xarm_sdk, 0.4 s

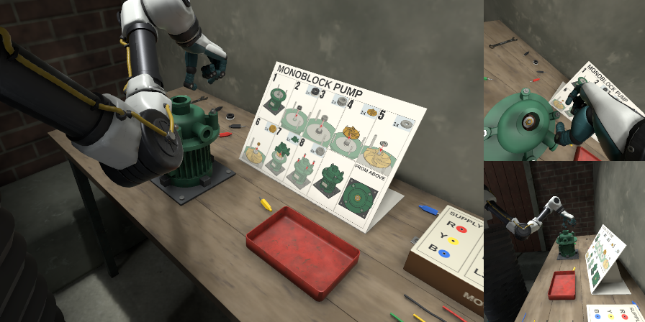R 483 -444 265, -3 7 -100, 68 -73 -7, 24, tips 16 19 112, 16 74 110, 6 44 73, -10 40 64, -21 39 59. Base. Camera -315 -450 592, 82 -9 -57, -11 -99 -1
arm.set_servo_cartesian([482.9, -444.0, 264.7, -175.9, -1.5, 42.8])
arm.set_gripper_position(217)
arm.move_thumb(15.8, 19.1, 111.9)
arm.move_index(16.0, 73.6, 110.5)
arm.move_middle(6.0, 43.5, 72.6)
arm.move_ring(-9.8, 40.3, 64.5)
arm.move_little(-21.4, 39.0, 58.5)
base.move(0.0, 0.0, 0.0)

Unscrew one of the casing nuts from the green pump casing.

arm.set_servo_cartesian([478.6, -455.9, 246.1, -175.4, -1.2, 21.3])
arm.set_gripper_position(203)
arm.move_thumb(16.9, 20.1, 106.3)
arm.move_index(17.2, 71.1, 107.7)
arm.move_middle(6.0, 43.8, 74.2)
arm.move_ring(-9.6, 40.4, 66.3)
arm.move_little(-21.3, 39.2, 60.1)
base.move(0.1, 0.0, 0.0)
